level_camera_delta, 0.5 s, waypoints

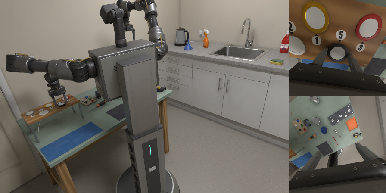R -180 355 1711, 0 100 0, 87 0 49, 110. L -694 676 1278, 3 100 -3, 76 0 65, 63. Base. Camera 870, -5 47 88, 100 10 0

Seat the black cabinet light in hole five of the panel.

R499500501 L500509499504500503489 B500500500
